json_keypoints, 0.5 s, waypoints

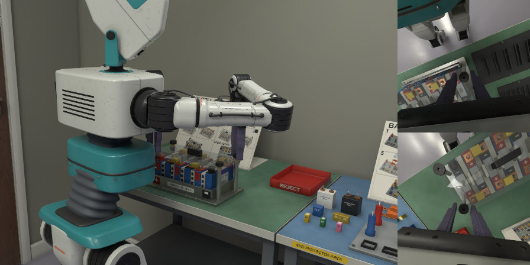R 453 -186 966, 0 0 -100, 51 86 0, 38. L 298 88 965, 0 0 -100, 11 99 0, 38. Base. Camera -695 -1044 1399, 72 65 -24, 68 -73 3
{"right": {"points": [453.0, -186.3, 1086.3, 437.6, -211.2, 966.4, 467.5, -161.1, 966.3]}, "left": {"points": [297.4, 88.0, 1085.3, 300.7, 116.7, 965.3, 294.5, 59.3, 965.3]}, "base": [0.0, 0.0, 0.000]}

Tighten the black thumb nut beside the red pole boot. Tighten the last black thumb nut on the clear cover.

{"right": {"points": [452.6, -186.6, 1086.2, 467.9, -210.9, 966.1, 437.1, -161.3, 966.3]}, "left": {"points": [298.2, 88.3, 1085.2, 274.4, 104.2, 965.2, 322.3, 72.0, 965.3]}}
